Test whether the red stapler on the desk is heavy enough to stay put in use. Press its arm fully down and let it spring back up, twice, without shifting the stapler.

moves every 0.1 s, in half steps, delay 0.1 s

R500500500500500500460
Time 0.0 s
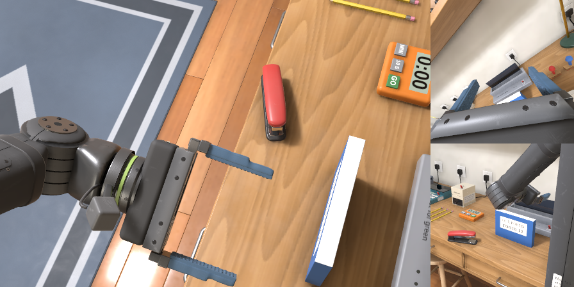C564 R507637291594515469466540415110

R504502513501498503460
R509504536502494510460
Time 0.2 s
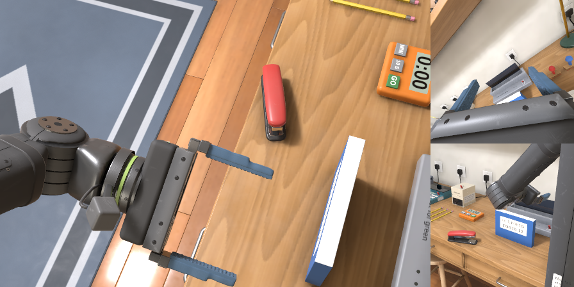C564 R507637291594516469466540415110

R513508558504488518500
R516514575507484521460
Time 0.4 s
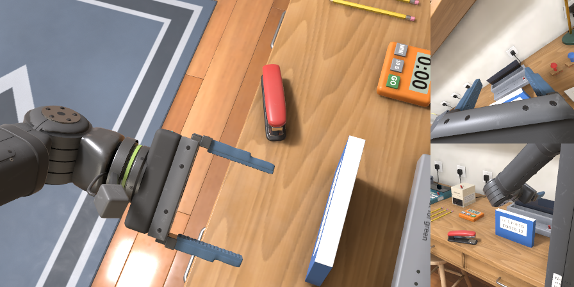C564 R508638296594520472466540415085

R520522586505484525460
R521530596506482528460
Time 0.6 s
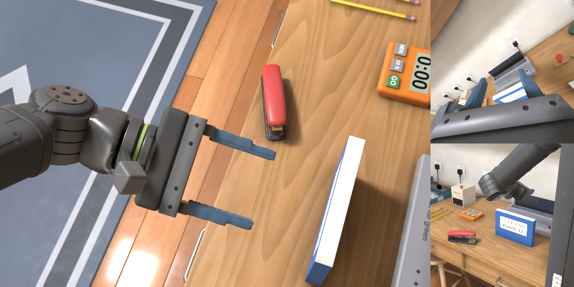C564 R510639305593529478468539414070

R522538598508480529460
R521544596508480529460
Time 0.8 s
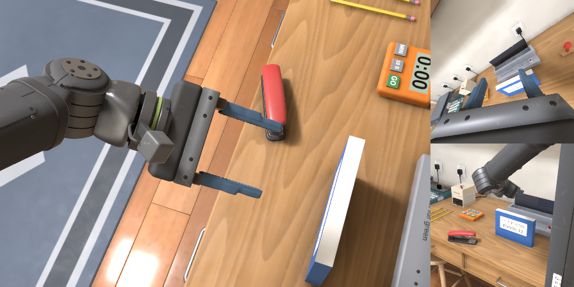C564 R512643316591539485470538413062

R520550595507478530460
R517554591507478530470
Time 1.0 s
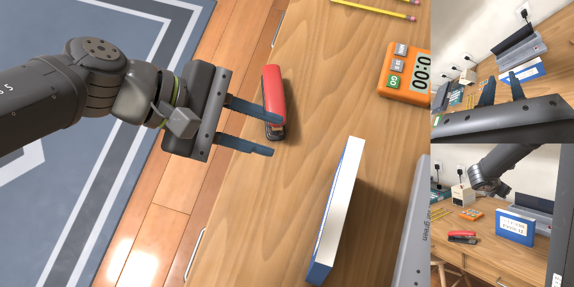C564 R515648326587549493472537411030

R516560589507480530500
R516564584508480529500
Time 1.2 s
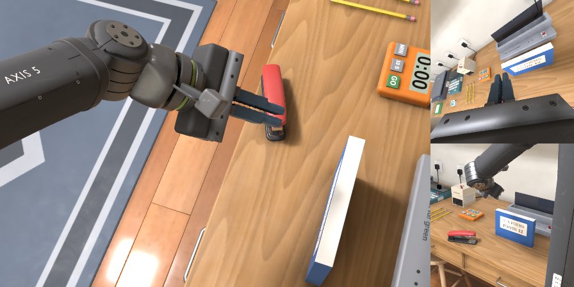C564 R516654336581559501475536410000

R515570581510480530500
R511574577509480531500
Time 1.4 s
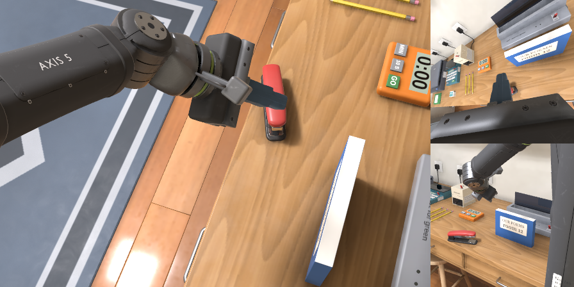C564 R518661345574567508477536410000

R509578572507478530500
R509584567508478529500
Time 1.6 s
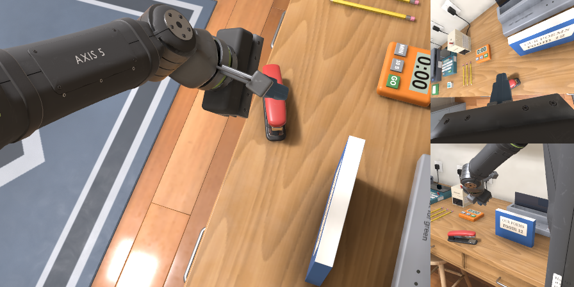C564 R519669353565575515480536409000

R509582558508482529500
R507580548507482526500
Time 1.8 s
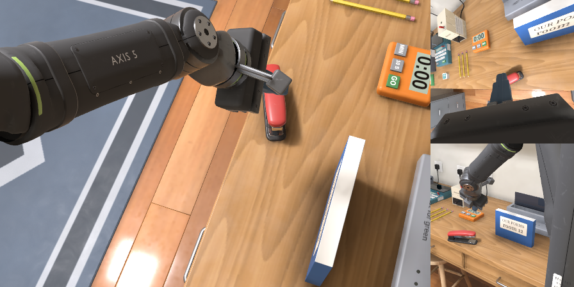C564 R521681362553582523483537409000

R503568535507484521500
R501556525504488518500
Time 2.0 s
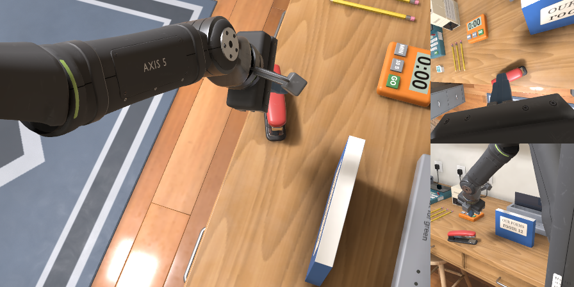C564 R521686365547584527485537408000

R500534513504492511500
R500514504
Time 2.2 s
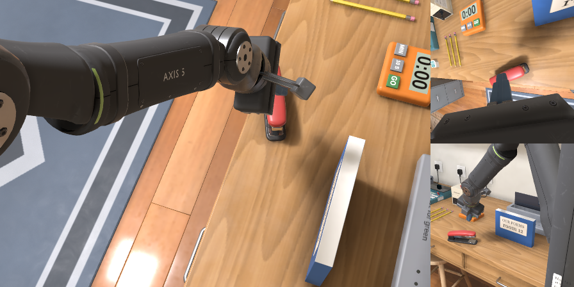C564 R521692368541586530486538408000

hold
hold
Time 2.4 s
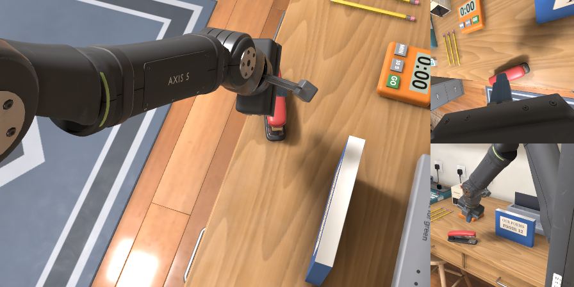C564 R521692368540586531487538409000

R501504498
R504522497499500502500
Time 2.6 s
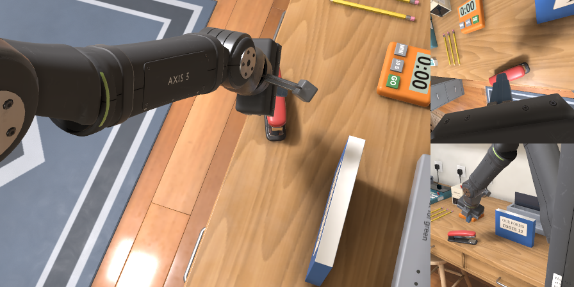C564 R521692368540586531487539409000

R508540497
R507546499
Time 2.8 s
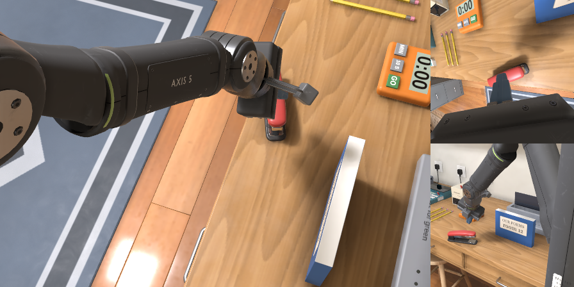C564 R522696368539587530487538408000

R504540497
R502536496
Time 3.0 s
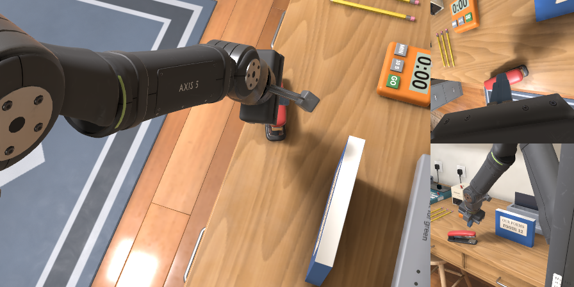C564 R522700368539587530487538408000

R501528494
R499526493
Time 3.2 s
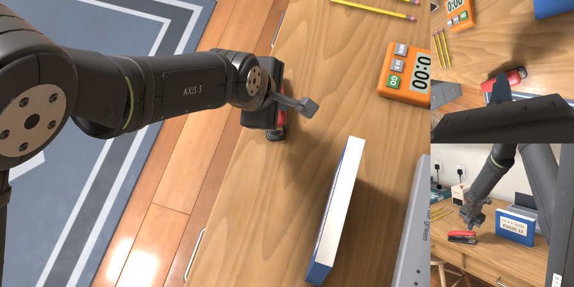C564 R523704367539587530487538408000

R498522495
R499520497
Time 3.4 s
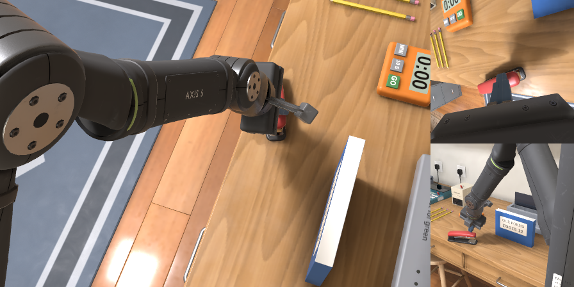C564 R523706366539587531487538409000

R499518497
R500514500
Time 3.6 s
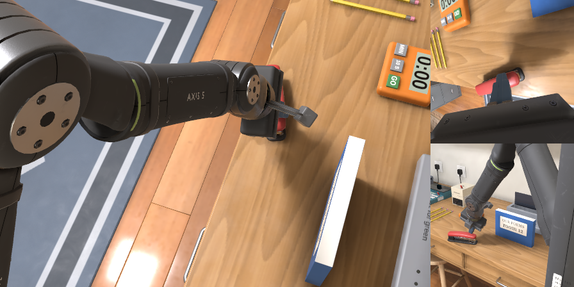C564 R523708366539587530487538409000

R500512500
hold
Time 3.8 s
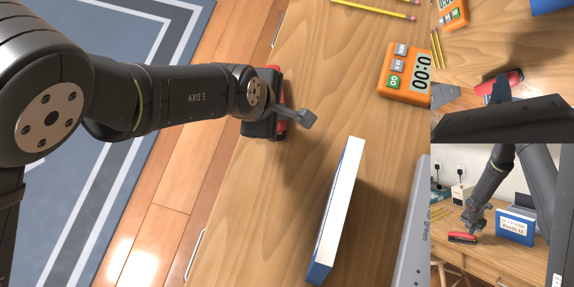C564 R523709366539587531487538409000

hold
R499498502
R499488502
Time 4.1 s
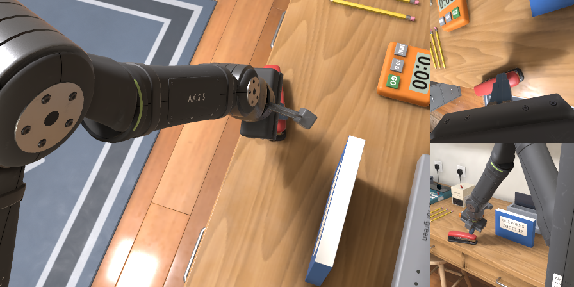C564 R523709366539587531487538409000

R498480504
R499478506
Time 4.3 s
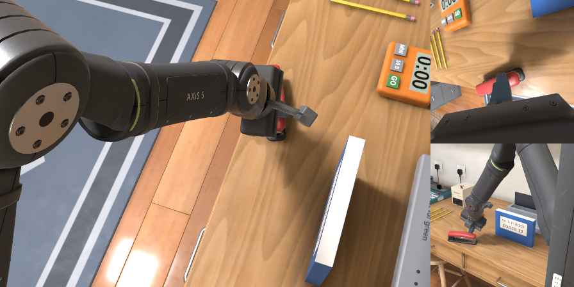C564 R523707366539587531487538409000

R499478506
R499480506
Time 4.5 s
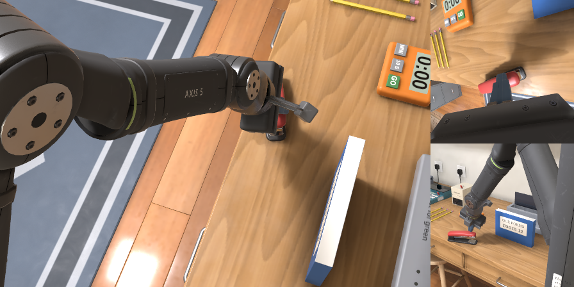C564 R523705367539587530487538408000

hold
hold
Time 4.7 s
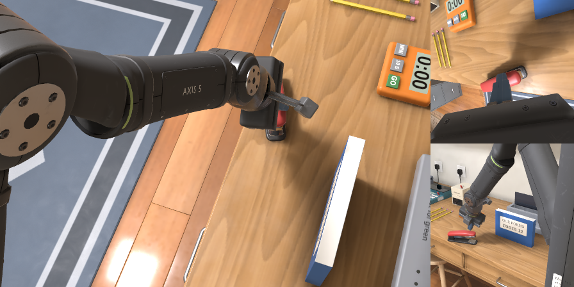C564 R523703367539587530487538408000

R501510498
R501518494
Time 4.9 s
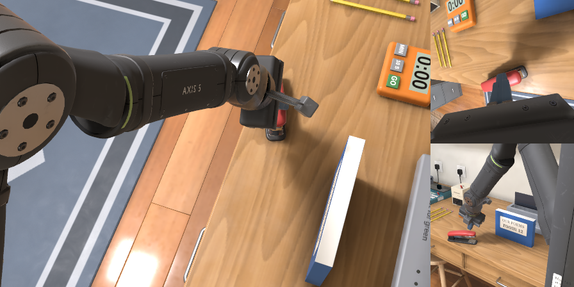C564 R523703368539587530487538408000

R499524493
R499522493
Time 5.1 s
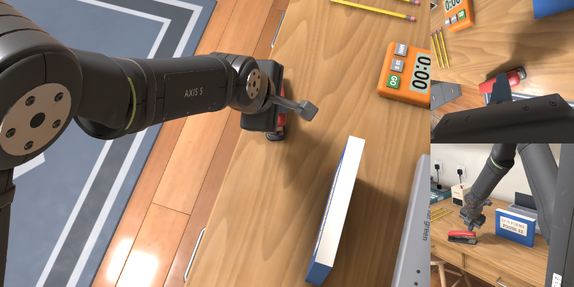C564 R523705367539587530487538408000

R500522496
R501518498
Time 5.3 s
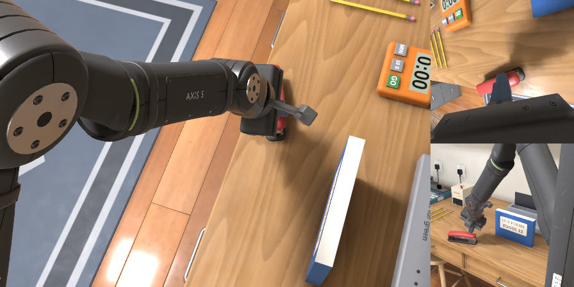C564 R523707366539587531487538409000

R500514500
R500510500
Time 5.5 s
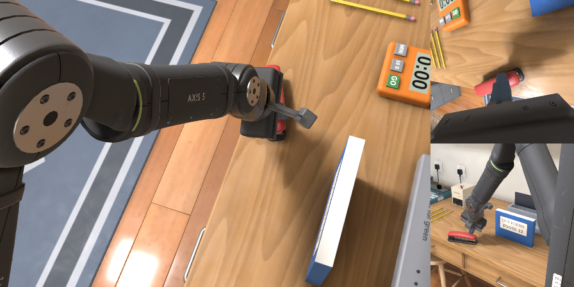C564 R523709366539587530487538408000

hold
hold
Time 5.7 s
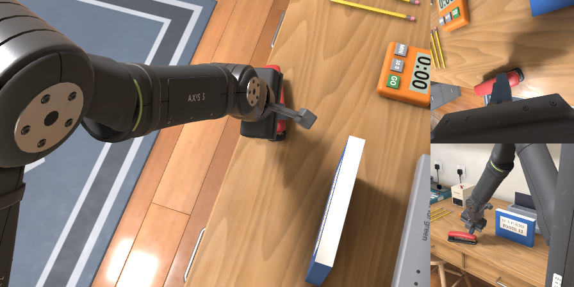C564 R523709366539587531487538409000

R500498500
R499488502
R500478504
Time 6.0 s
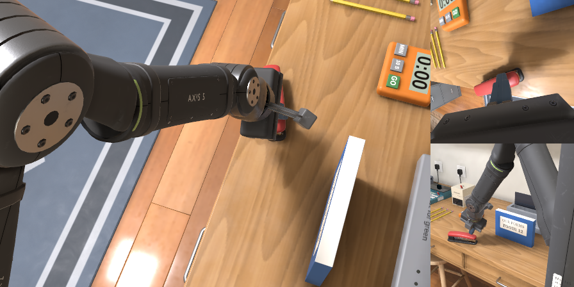C564 R523708366539587531487538409000

R499474506500500500540
R498464504500500500540
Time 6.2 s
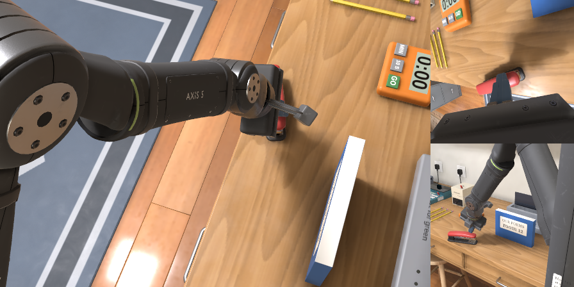C564 R523706366539587530487538408000

R498454499500500500540
R496442496500500500540
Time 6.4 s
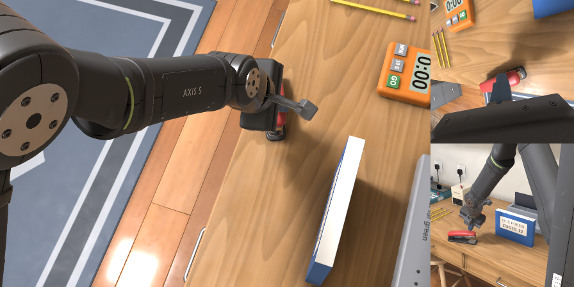C564 R522703367539587530487538408000

R491434491500500500540
R485432486500500500540
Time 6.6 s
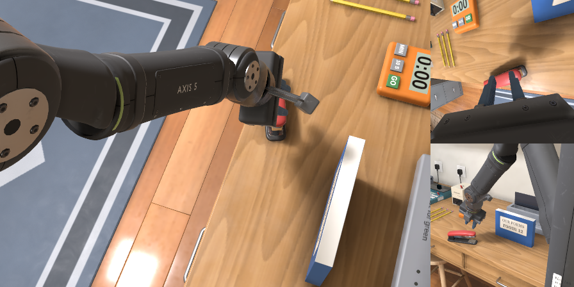C564 R522697366539587530487538409040

R481434479500500500540
R479440479500500500531
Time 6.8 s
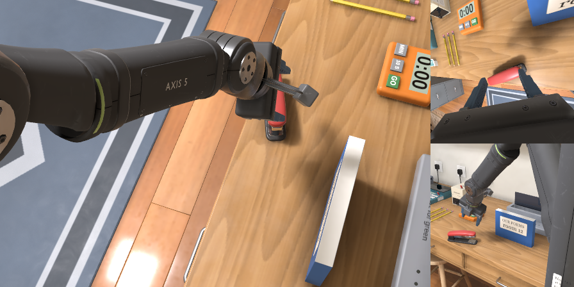C564 R520689365539587531487538409080

R479446479
R481458479
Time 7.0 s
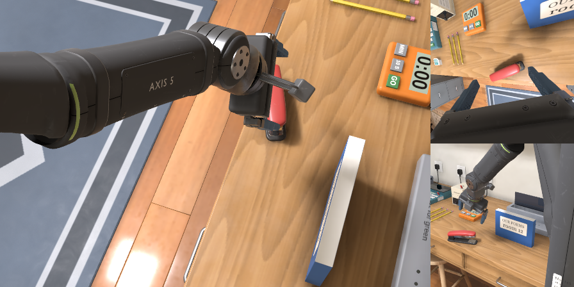C564 R518683363540587531487539409110

R486468484
R491484491
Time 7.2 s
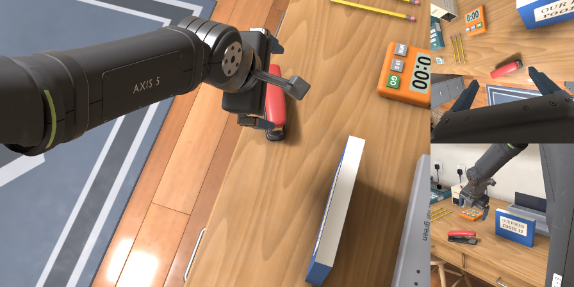C564 R516678360540587531487539409110

hold
hold
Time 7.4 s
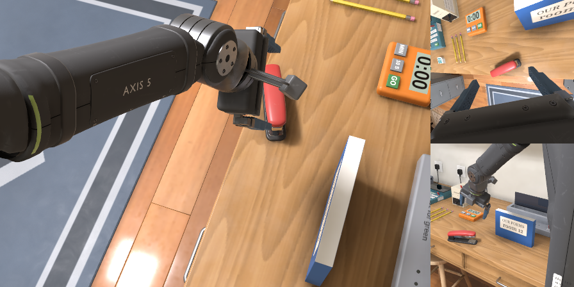C564 R515675359539587531487538409110

hold
hold
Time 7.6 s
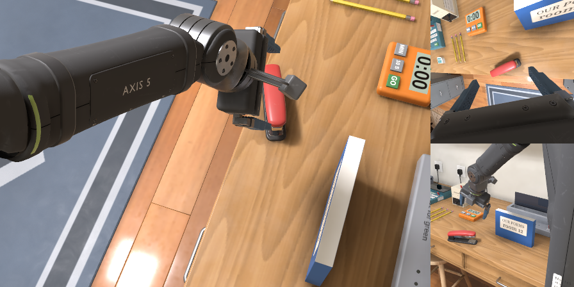C564 R515676359539587531487538409110

hold
hold
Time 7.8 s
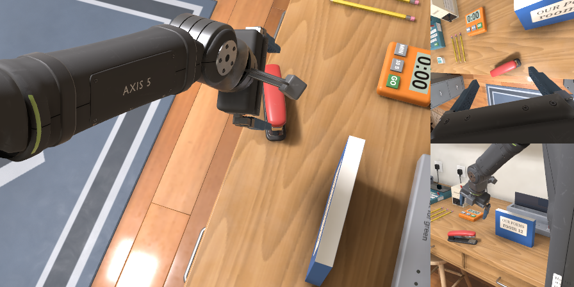C564 R515676359539587531487538409110

hold
hold
